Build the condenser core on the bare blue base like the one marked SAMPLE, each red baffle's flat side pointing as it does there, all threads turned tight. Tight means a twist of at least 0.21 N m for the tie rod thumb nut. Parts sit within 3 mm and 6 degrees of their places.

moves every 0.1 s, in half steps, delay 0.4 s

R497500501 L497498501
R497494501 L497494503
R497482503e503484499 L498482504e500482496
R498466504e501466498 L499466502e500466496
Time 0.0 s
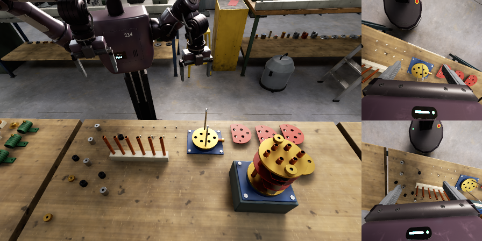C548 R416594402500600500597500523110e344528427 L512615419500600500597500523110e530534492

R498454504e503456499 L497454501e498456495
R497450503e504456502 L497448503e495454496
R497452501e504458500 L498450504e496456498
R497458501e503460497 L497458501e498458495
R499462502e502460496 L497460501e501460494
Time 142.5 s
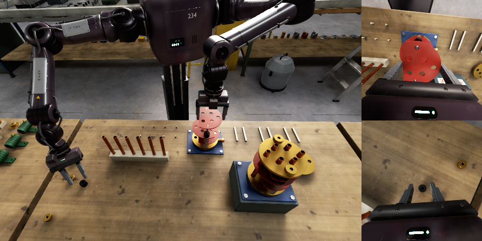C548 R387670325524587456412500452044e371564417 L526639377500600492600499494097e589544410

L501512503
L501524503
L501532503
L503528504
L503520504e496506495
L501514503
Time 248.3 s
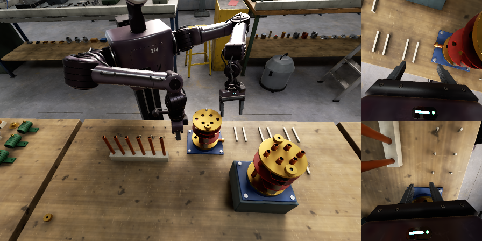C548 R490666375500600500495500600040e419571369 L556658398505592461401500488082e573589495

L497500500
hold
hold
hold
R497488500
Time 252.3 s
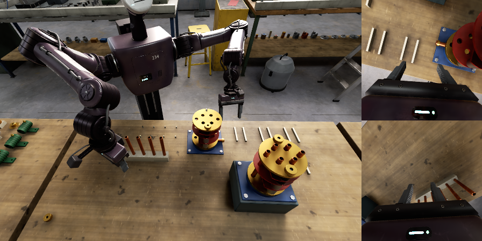C548 R438636320500600500415500553046e390557380 L556664398505592461401500488082e573596496

R405538470500462500500e463540486
R404538474499462502500e466540489
R403536476499462502500e469540491
R403536476500462500500e477538490
R402538473500462500500e486538489
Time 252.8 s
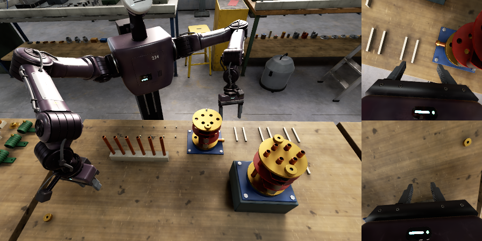C548 R413647308500600500402500519046e378569375 L555664398505592461401500488082e573596496

R404538474498462499500e491540485
R406536475499462502500e499540484
R408534475499464502500e510540480
R425534480500470500500e520540477
R443532486499478502500e517538481
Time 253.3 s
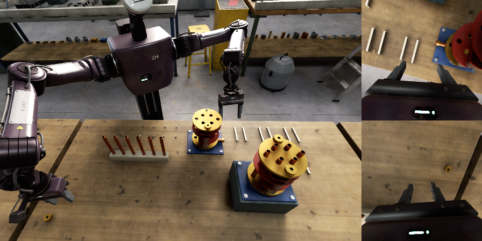C548 R386658300500600500401500483046e369579372 L555664398505592461401500488082e573596496

R470524492499486502500
R490516500
R499508504
R501504506
hold
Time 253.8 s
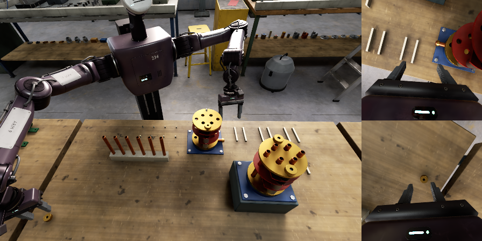C548 R364668294500600500411500455046e370589368 L555664398505592461401500488082e573596496

hold
hold
hold
hold
R504498505
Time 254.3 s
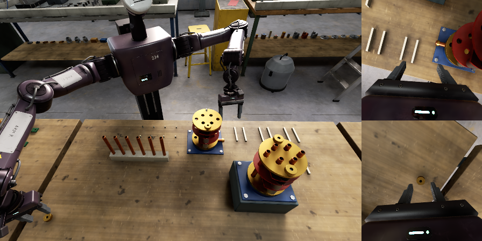C548 R362671293500600500412500453046e370591367 L555664398505592461401500488082e573596496

R505498506
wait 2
R500504503
R500512503
R500524503
R501534506
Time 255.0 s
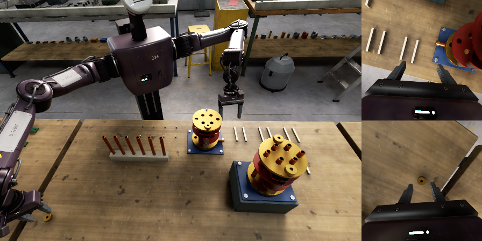C548 R363671293500600500412500453046e370591368 L555664398505592461401500488082e573596496

R501534506e494526498
R499526504498500499500
R499520504
R500514503
hold
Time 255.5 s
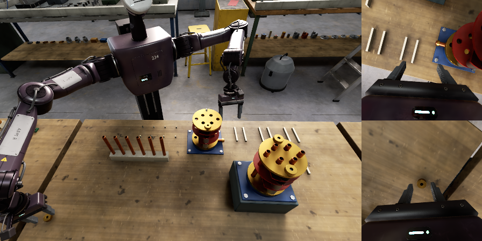C548 R363677293500600500412500453046e369593367 L555664398505592461401500488082e573596496

hold
R502498504
R502498504500500500460
R500498503500500500460
R499498504500500500460
hold
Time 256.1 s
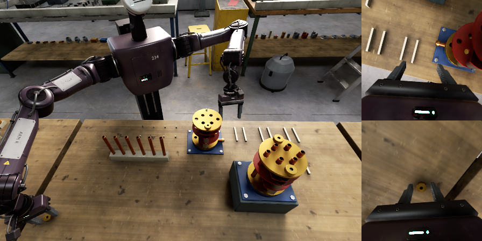C548 R363682293500600500412500453046e368597367 L555664398505592461401500488082e573596496

R500498503499500502460
R500498503
hold
hold
hold
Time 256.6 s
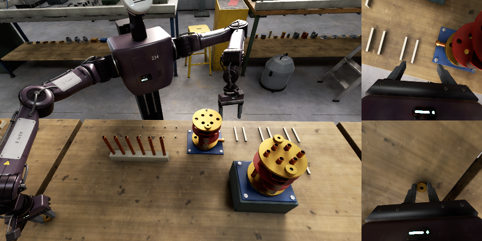C548 R363682293500600500412500453027e368597367 L555664398505592461401500488082e573596496

hold
R502496504 L500496503
R502488504e508494496 L500490503e501490496
R499478504e508484496 L500482503e501480496
R499470504e508474496 L500472503e499470494
R501464506e508470496 L500464503e499464494
R502454504e508464496 L500456503e499462494
R500452503e509464495 L500456503e500462493
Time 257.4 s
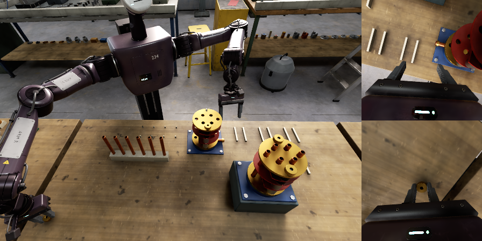C548 R363680293500600500412500453027e368596367 L555663398505592461401500488082e573596496

R502454504e509462495 L500456503e502458494
R501456506e509460495 L500458503e501454496
R499454504e508458496 L500456503e499454494
R499458504e508462496 L500460503e499458494
R502462504e509468495 L500464503e500462493
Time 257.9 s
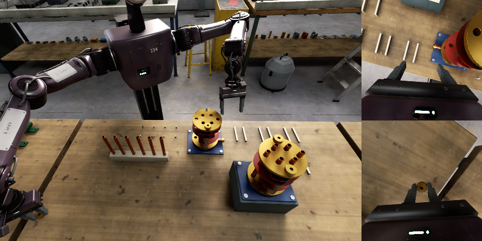C548 R363669293500600500412500453027e368587368 L555652398505592461401500488082e573586496

R502460504e509466495 L500460503e502460494
R500456503e508460496 L500458503e501456496
R499454504e508460496 L500456503e499456494
R501456506e508464496 L500458503e499460494
R501462506e509468495 L499464504e500464493
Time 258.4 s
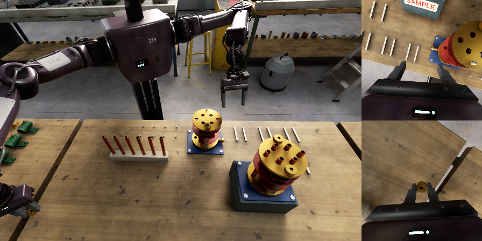C548 R363658293500600500412500453027e368575367 L555641398505592461401500488082e573575496

R502460504e509464495 L500462503e502460494
R502456504e509460495 L500458503e499454494
R501458506e508462496 L500458503e499456494
R499460504e509466495 L500462503e499462494
R499462504e509468495 L500464503e502464494
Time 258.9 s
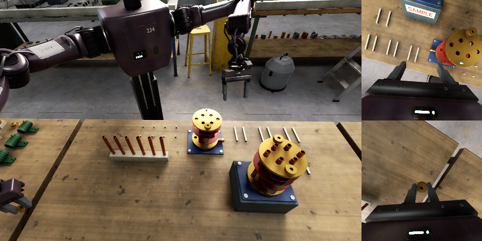C548 R363647293500600500412500453027e368564368 L555630398505592461401500488082e573564496

R502460504e509466495 L500462503e502460494
R501456506e509460495 L500458503e501454496
R501454506e509458495 L500456503e499454494
R502456504e509462495 L499458504e499456494
R501456506e509464495 L499458504e499458494
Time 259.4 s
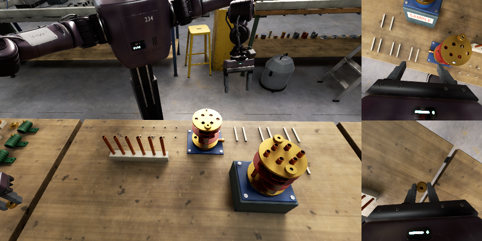C548 R363637293500600500412500453027e368553367 L555619398505592461401500488082e573553496

R501460506e509466495 L500462503e500462493
R499460504e509464495 L500462503e500460493
R499464504e509464495 L502464504e501458496
R502468504e509468495 L500470503e501460496
R501478506e509480495 L500482503e500472493
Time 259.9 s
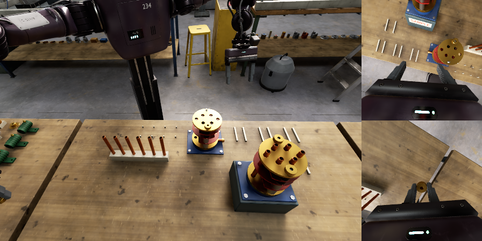C548 R363625293500600500412500453027e368542368 L555607398505592461401500488082e573542496

R501488506e508490496 L500490503
Re509500495
hold
hold
hold
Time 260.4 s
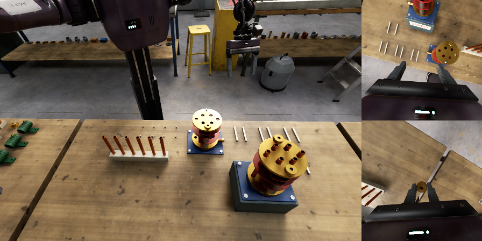C548 R363618293500600500412500453027e368533367 L555600398505592461401500488082e573532496

L502494504
L502490504
hold
hold
hold
B500504500
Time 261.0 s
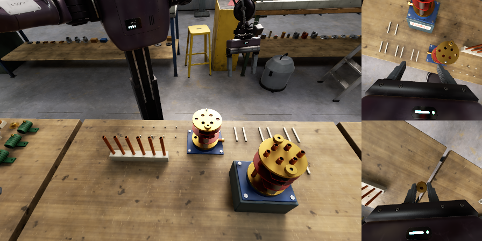C548 R363618293500600500412500453027e368532368 L555599398505592461401500488082e573532496

B501515500
B502530500
R511490509 B503541500
B503544501
B503538501
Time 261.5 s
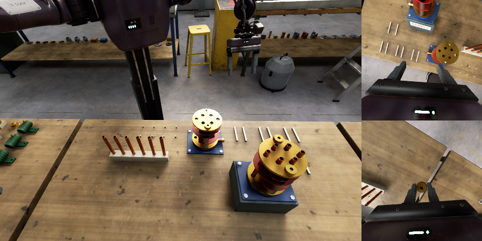C548 R363618293500600500412500453027e368532368 L556599398505592461401501488082e574532496

B502524500
hold
hold
hold
hold
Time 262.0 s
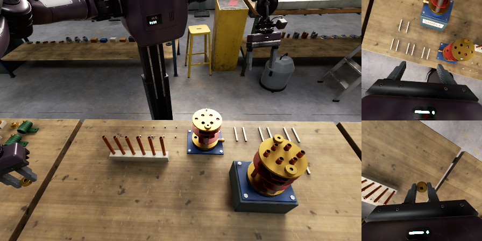C548 R386616302499600499412499452027e386532375 L578600408504592461401499488082e592532504

hold
hold
hold
hold
hold
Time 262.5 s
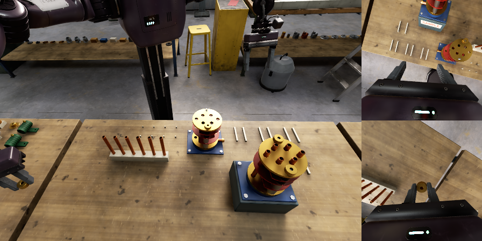C548 R381619301501600500412501453027e388532376 L573598405506592461401501489082e593532504

hold
R505500509
R525498520500498500500
R547498534500494500500
R566500546500492500500
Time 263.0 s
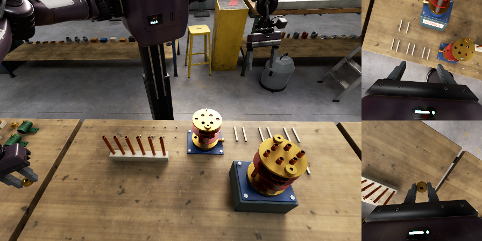C548 R384617302500600500412500453027e388532376 L576599406505592461401500488082e594532504

R581502555500492500500
R589506561500492500500
R594506562500490500500
R595506563501488498500
R595506563501490498500e508494496
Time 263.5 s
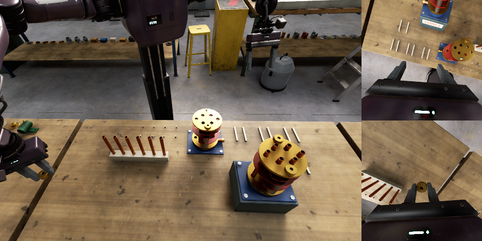C548 R395618309500600500414500449027e382530380 L576599406505592461401500488082e594532504

R595506563500490500500e517490491
R595504563500490500500e524494486
R595506563501490498500e532494482
R594506562501490498500
R594508562500490500500
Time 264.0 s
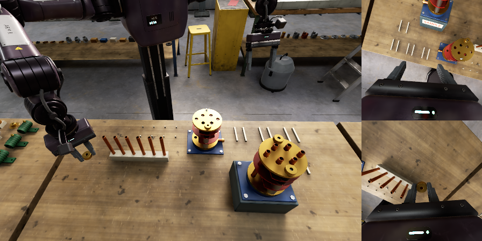C548 R421621325500600499419499441027e378530383 L576599406505592461401500488082e594532504

R594508562500490500500
R594506562501490498500
R594506562501490498500e567492476
R594506562500488500500
R594506562498488499500
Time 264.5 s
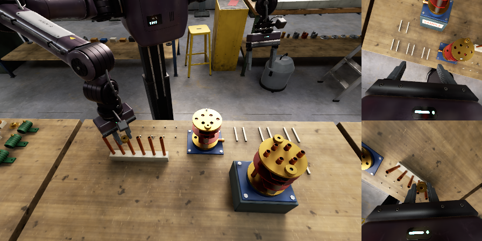C548 R447623342499600499425499433027e386529378 L576599406505592461401500488082e594532504

R594506562500490497500
R592506561501490498500
R592506561500490500500
R592506561500490500500e597500499
R592506561501490498500
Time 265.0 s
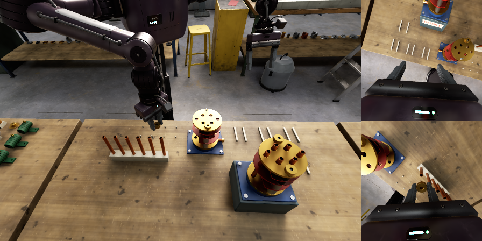C548 R474625359500600499433499426027e404527372 L576599406505592461401500488082e594532504

R591506562500490500500
R589506561498490499500
R587506557500490497500
R578506553501492498500
R558512540500494500500
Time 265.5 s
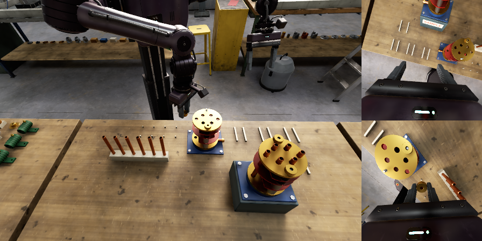C548 R500627375500600500440500420027e429529370 L576599406505592461401500488082e594532504

R539516528498494499500
R517514513
R502510504
R494506501
R494502501
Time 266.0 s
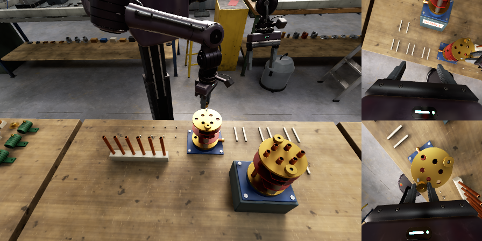C548 R522631389500600500447500416027e453533377 L576599406505592461401500488082e594532504

R497502500
hold
hold
hold
hold
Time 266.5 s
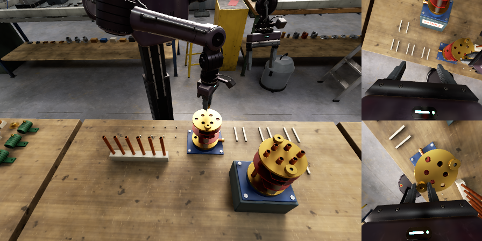C548 R523633390500600499447500415027e455534378 L576599406505592461401500488082e594532504

hold
R496498502
R494498501
hold
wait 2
R496500502
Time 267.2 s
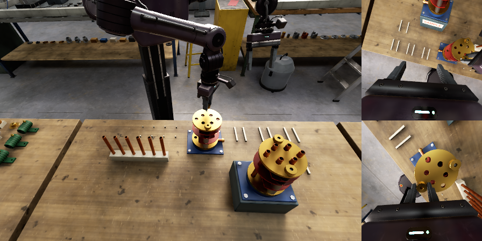C548 R523633390500600499447500415027e455535378 L576599406505592461401500488082e594532504

R496504502502500501500
R498506503
R499506502
R497508500
R497508500
R496508502
R496506502
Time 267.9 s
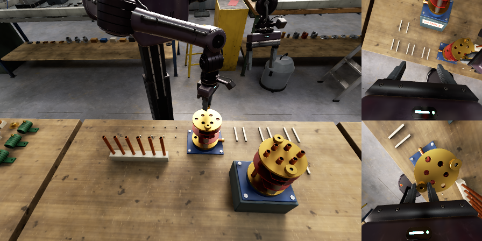C548 R523634390500600500447500415027e456535378 L576599406505592461401500488082e594532504

R498506503
R498506503
R499498502
hold
hold
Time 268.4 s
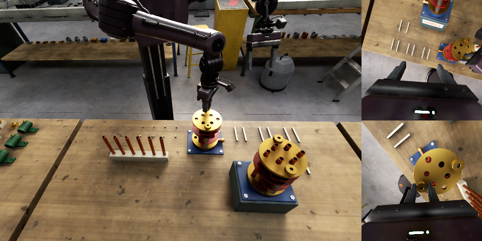C548 R523637390500600500447500415027e456537378 L576599406505592461401500488082e594532504

hold
hold
hold
R500498503500548500500
R500498503500596500500e500520497
R500498503500614500500e500512497
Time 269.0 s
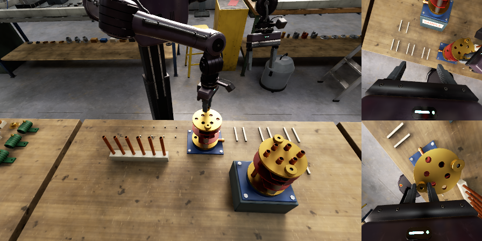C548 R523637390500600500447500415027e456537378 L576599406505592461401500488082e594532504

R500498503500616500500e502498501
R500498503498616499500e503502502
R499498502498616499500e500506500
R499498502500616500500e502496501
R500498503500616500500e503502500
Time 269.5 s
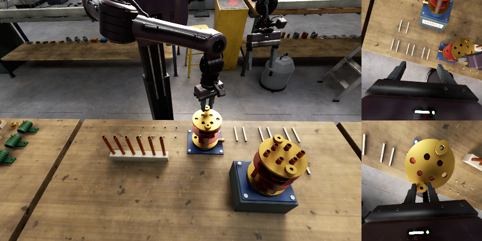C548 R523637390499600500406500467027e456539377 L576599406505592461401500488082e594531504

R500498503500616500500e503504500
R500498503501616498500e502502501
R499498504498616499500e500500500
R499498504500616500500e502498501
R499498504500616500500e501502498
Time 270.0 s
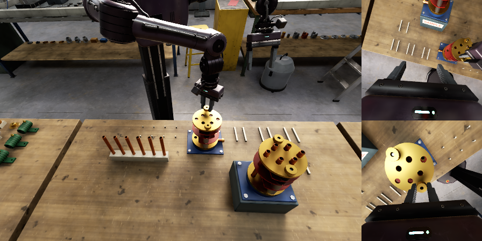C548 R523637390499600500427499568027e456539377 L576599406505592461401500488082e594532504

R499498504500616500500e503502500
R499498504501616498500e500510500
R499498504498608499500
R499498504500566500500
R499498504501524498500
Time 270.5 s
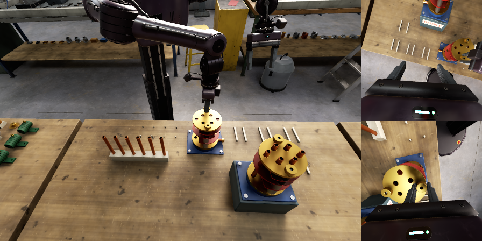C548 R523637390499600500527500596027e456540377 L576599406505592461401500488082e594532504

hold
hold
R499498504501500498512
hold
hold
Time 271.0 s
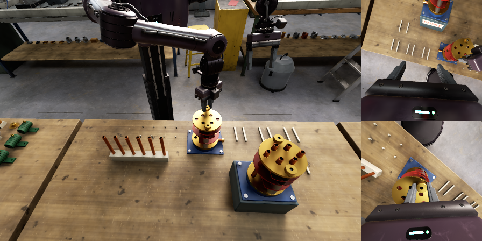C548 R523637390499600500578501562027e455543377 L576599406505592461401500488082e594532504

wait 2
R497500500
R496500499500492500500
R496498499500452500500e508482503
R497498500500408500500
R497498500500388500500
R496500502500384500500e510466510
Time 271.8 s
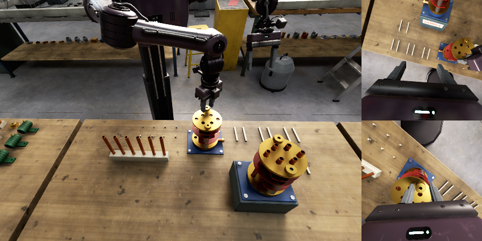C548 R523637390500600500578500562039e455543377 L576599407505592461401500488082e594532504

R496498502501384498500
R496498502500386500500
R497496500498386499500e518468516
R497498500500384500500
R496498502500384500500e517464521
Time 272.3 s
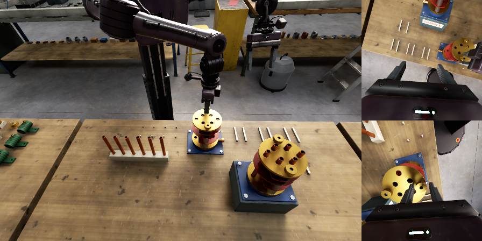C548 R523637390500600500510500599039e457536378 L576599406505592461401500488082e594531504

R496498502501386498500
R497498500501386498500
R497498500500386500500e512484514
R496498502498384499500e508498506
R497500500500384500500e503506500
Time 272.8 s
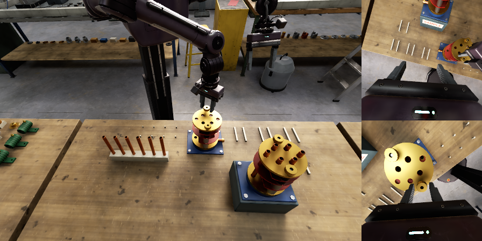C548 R523637390499600500416499554039e460526383 L576599406505592461401500488082e594532504

R497500500500386500500e501506498
R496498502501386498500e503500502
R496498502501384498500e503500502
R497498500500384500500e504504501
R499498502500386500500e504504501
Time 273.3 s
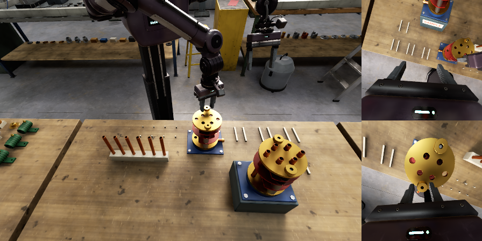C548 R523637390499600500413500450039e462522385 L576599406505592461401500488082e594532504

R499500502500386500500e503506500
R496500502500384500500e503508500
R496498502501384498500e503500502
R497498500501384498500e502494504
R496498499500386500500e503502502
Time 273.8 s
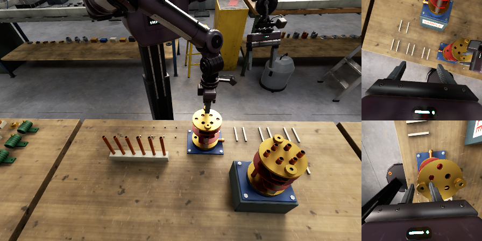C548 R523637390500600500504500400039e462522385 L576599406505592461401500488082e594531504

R496498502500386500500
R499498502500392500461
R497498500500432500500
hold
hold
